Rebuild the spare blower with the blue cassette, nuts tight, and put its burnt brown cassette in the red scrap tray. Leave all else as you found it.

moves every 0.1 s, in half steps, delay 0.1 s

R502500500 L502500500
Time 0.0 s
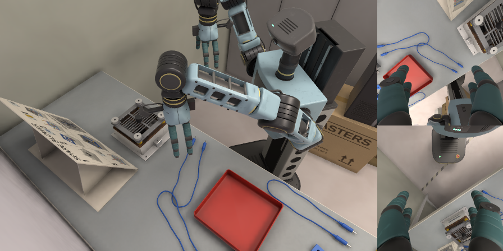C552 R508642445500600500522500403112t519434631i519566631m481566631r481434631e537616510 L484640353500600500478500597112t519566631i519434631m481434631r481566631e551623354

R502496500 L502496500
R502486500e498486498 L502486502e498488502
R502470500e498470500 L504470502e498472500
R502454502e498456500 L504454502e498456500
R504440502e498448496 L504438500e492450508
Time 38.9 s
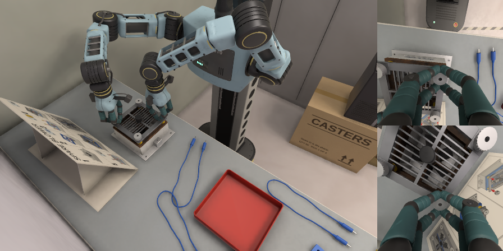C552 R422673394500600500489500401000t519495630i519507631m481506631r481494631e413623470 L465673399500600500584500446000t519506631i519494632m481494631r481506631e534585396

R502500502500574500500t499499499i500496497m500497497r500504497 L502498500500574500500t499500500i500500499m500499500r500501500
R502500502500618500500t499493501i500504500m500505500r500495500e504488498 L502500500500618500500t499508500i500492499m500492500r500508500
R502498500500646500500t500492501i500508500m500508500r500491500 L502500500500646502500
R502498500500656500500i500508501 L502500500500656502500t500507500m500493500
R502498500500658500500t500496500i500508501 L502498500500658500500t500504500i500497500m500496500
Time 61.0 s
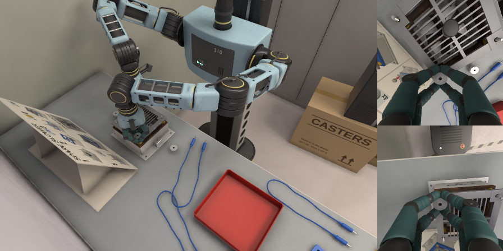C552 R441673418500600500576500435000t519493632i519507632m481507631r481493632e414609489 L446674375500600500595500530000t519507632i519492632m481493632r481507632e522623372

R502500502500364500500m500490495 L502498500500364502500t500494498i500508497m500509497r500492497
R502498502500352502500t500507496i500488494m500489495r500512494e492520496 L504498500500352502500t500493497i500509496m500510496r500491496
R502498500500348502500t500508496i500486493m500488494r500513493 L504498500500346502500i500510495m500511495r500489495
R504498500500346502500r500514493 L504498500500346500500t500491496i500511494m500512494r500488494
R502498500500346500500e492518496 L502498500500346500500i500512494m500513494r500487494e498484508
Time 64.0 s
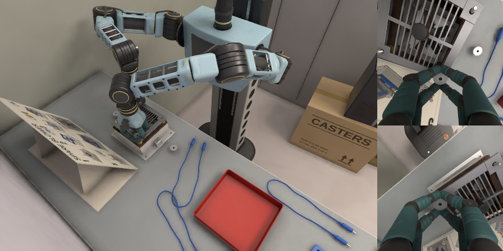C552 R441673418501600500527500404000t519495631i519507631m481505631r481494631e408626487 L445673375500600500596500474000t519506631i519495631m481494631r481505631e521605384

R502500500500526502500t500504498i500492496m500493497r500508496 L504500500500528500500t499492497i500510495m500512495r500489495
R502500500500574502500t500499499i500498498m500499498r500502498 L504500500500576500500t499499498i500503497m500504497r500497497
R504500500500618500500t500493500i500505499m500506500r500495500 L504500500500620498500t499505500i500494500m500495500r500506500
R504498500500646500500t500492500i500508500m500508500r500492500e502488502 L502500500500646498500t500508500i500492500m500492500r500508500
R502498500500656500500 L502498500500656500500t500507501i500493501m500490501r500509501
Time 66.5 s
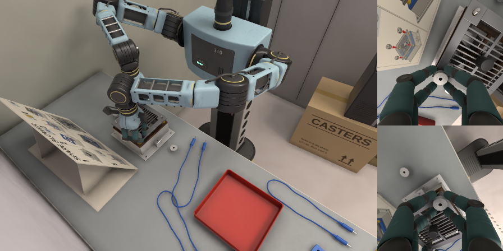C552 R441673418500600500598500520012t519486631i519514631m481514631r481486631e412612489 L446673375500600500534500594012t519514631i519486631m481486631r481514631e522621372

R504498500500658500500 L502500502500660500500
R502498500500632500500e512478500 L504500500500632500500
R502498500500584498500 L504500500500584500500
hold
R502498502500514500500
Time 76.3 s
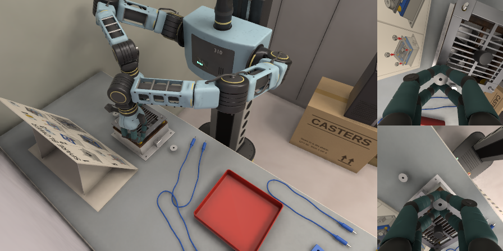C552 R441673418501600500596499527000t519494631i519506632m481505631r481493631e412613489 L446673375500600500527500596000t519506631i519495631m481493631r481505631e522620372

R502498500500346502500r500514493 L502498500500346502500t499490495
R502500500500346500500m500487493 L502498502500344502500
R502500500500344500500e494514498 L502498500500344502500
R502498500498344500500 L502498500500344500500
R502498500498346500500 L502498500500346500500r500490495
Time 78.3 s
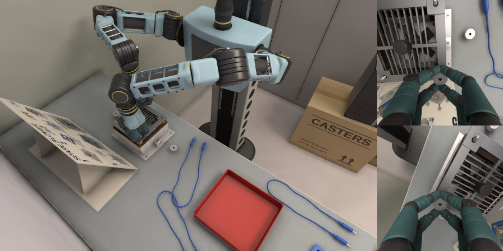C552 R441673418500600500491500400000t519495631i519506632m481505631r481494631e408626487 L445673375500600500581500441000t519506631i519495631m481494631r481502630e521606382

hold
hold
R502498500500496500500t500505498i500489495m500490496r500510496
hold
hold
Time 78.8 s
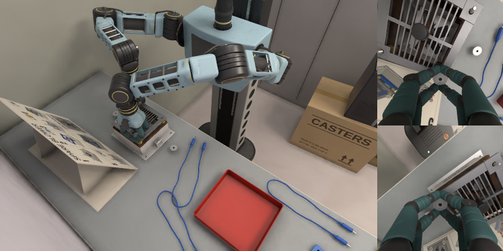C552 R441673418500600500527500404000t519495631i519506632m481505631r481494631e408627487 L445673375500600500596500473000t519506631i519495631m481494631r481502630e521605383

hold
R502500502500550500500e502490502 L502498500500550500500m500512494
R502500502500600500500t499502498i500493496m500495496r500506496 L502498500500600500500t500494497i500508496m500507496r500495497
R502500502500640500500t499496500i500502499m500503499r500498499 L504498500500640500500t500502499i500499499m500498499r500505500
R504498500500654500500t500492500i500508499m500510500r500490500 L504498500500654500500t499508500i500493500m500491501r500511501
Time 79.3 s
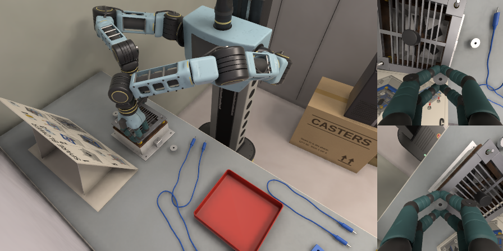C552 R441673418500600500496500400000t519494631i519506631m481504630r481496630e408626487 L445673375500600500584500445000t519506631i519494631m481496630r481503630e521606382

R504498500500658500500i500509500m500511501r500489501e504484500 L504500500500658500500t499508500i500493500m500489502r500511501
R504498500500658500500t500495500i500509500m500509500r500491501 L502500500500658500500t499507501i500494500r500509501
R502498500500658500500m500505500r500495501 L504500500500660500500t500504500r500504500
R502498500500660500500i500502500m500501500r500499500e504484500 L502498500500660500500t500501500m500499500
R502498500500660500500i500499500 L504498502500660500500
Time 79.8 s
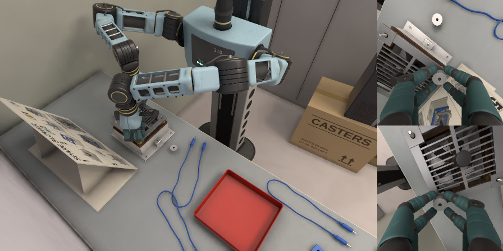C552 R441673418500600500409500458013t519486631i519515631m481515631r481485631e408623487 L445673375500600500488500401012t518514631i519486631m481486631r481514631e522610378

R504498502500660500500r500501500 L504500502500658500500
R502498502500660500500e504486502 L504500500500658500500
R502500502500658500500 L502500500500660500500
R502500500500658500500e506480500 L502498500498660500500e498514496
R504498500500660500500 L502500500500660502500
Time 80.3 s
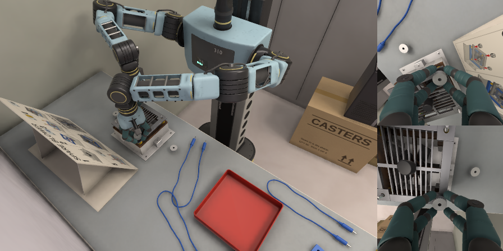C552 R441673418500600500423500564012t519486631i519514631m481515631r481486631e409621488 L445673375501600500405501468012t518514631i519486631m481486631r481514631e522615375

R504498500500660500500 L504498502500658502500
R504498500500660500500 L504498500500658500500
R504498500500658500500e506480500 L504500500500660500500
R502500500502660498500 L502500500500660500500
R502498502500660498500 L504500500500660500500
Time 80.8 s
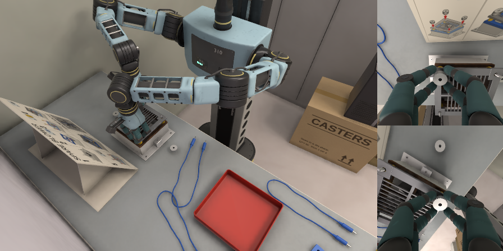C552 R441673418500600499524501597012t519486631i519514631m481515631r481486631e410617488 L445673375500600500430500571012t518514631i519486631m481486631r481514631e522618374

R502500500500660500500e508480500 L504498502500658500500
R502498502502658500500 L502498502500658500500
R504498500502658500500 L502500500500660500500
R502498500502660500500e510476500 L502500500500660500500
R502498500500660500500 L504500500500660500500
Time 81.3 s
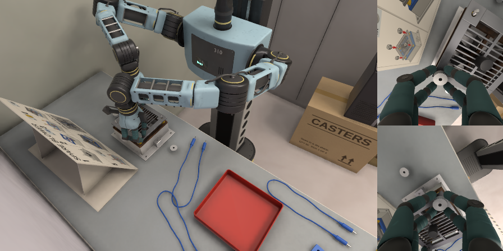C552 R441673418500600500598500521012t519486631i519514631m481515631r481486631e412613489 L445673375500600500534500594012t518514631i519486631m481486631r481514631e522621372

R502500500500660500500 L504498500500660500500e498508498
R504500502500652500500 L504498500500650500500
R502498502500610500500 L502498500500610500500
hold
R502498500500524500500
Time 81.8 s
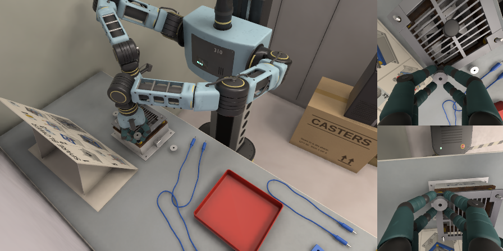C552 R441673418500600500571500429012t519486631i519514631m481515631r481486631e414609489 L445673375500600500597500524012t518514631i519486631m481486631r481514631e522623372

hold
hold
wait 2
R504500502500496500500t500504500i500496500m500496500r500505500 L504500502500496500500t500495500i500506500m500505500r500496500
R504500502500492500500 L504500502500492500500
R502498500500488500500t500504500i500496500m500496500 L504500500500490500500t500495500m500505500r500496500
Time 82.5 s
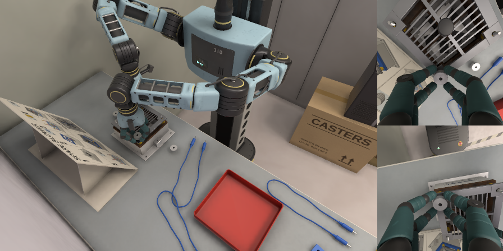C552 R441673418500600500567500426011t519486631i519513631m481514631r481487631e414608489 L445673375500600500598500519011t518513631i519486631m481487631r481514631e522623372

R502498500500486500500t500505500i500496500m500496500r500505500 L504498500500488500500t500495500i500506500m500505500r500495500
R502498500500480500500i500496500m500496500r500505500 L502498500500480500500t500495500i500506500m500505500
R502500500500466500500t500505500i500496500m500496500r500505500 L502498500500466500500t500500499m500505500r500495500
R502500500500430500500t500504500i500496500m500495500r500501500 L502498500500430500500t500499499i500503499m500502500r500497500
R502498500500392500500t500501500i500499500m500499500r500502499e494512498 L504500500500392502500t500495498i500506497m500505498r500495498
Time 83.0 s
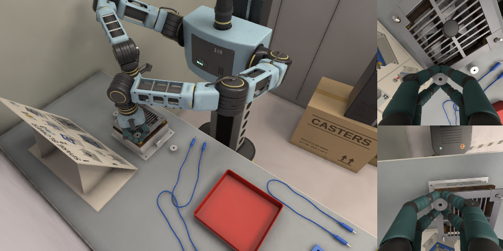C552 R441673418500600500576500435000t519493631i519508631m481509631r481493631e413609489 L445673375500600500595500530000t518508632i519493632m481493632r481508631e522623372

R504498500500364500500t500503498i500494497m500494497r500507496 L504500500500364502500t500492497i500506496m500507496r500494497
R504500500500352502500t500504497i500492496m500494496r500509496 L504498500500352502500i500507497m500508496
R502500500498348502500t500505497i500491496m500492496r500510496 L504498500500346500500t500494498i500508496r500494497e498486508
R502498502498346500500e492520498 L502498500500346500500
R502498502500344500500t500504499m500494498 L502498500500344500500
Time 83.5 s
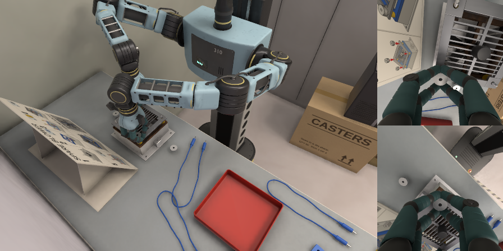C552 R441673418500600500599500517000t519494630i519507631m481506630r481494631e412613489 L446673375500600500537500593000t519507631i519494631m481494631r481507631e522621372

R504498502500344502500 L502498500500346502500
R504498500500346502500 L502498500500346502500
R502498502498346500500e496516496 L502498502500346502500
R502498500500346500500 L502498500500344500500
R502500502500344500500 L502498500500344500500
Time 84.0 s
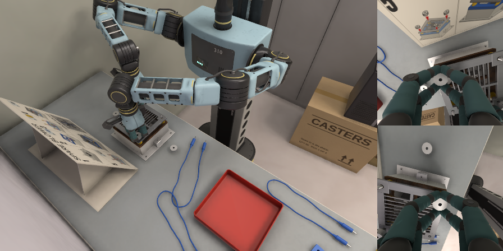C552 R441673418500600500531500595000t519495631i519507631m481506630r481494631e410617488 L446673375500600500435500576000t519507631i519495631m481494631r481507631e523618373

R502498500500344500500 L502498500500344500500
R502498502498346500500e496516498 L502498500500346500500e494480514
R502498500498346500500 L502498500500346500500
R502500502498346500500 L502498500500346500500
R502500500500344500500e496514496 L502498500500344500500
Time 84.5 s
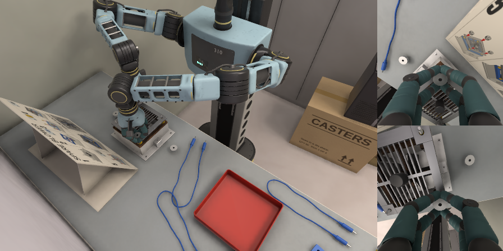C552 R441673418500600500430500572000t519495631i519507631m481506631r481494631e409620488 L446673375500600500402500478000t519507631i519495631m481494631r481507630e522615375

R502500500500344500500 L502498500500344500500
R502498500500346500500 L502498500500346500500
R502498502498346500500 L502498500500346500500
R502498500498346500500e498512496 L502498500500346500500
R502500500498346500500 L502498500500344500500
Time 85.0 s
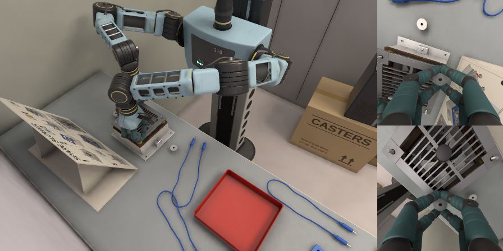C552 R441673418500600500404500472000t519495631i519507631m481506631r481494631e408623487 L445673375500600500474500403000t519506631i519494631m481494631r481507630e522611377

R502500500500346502500 L504498500500346500500
R502498500500346502500 L504498500500346500500
R502498500500344502500e498510496 L502498500500346502500
R504498500500352500500 L502498500500354502500
R504496502500394500500 L502496500500394500500
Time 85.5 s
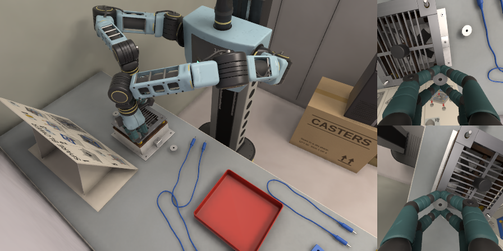C552 R441673418500600500480500402000t519495631i519507631m481506631r481494631e408626487 L445673375500600500574500432000t519506631i519494631m481494631r481507630e522608381

R502492500500440500500 L504492500500440500500
R502484500 L504484500
R502478500 L504478500i500507497m500506497r500495498e500490510
R504470500t500503499i500495498m500496498r500506498 L504470500t500496499i500505498m500505498r500496499
R504468502 L504468502
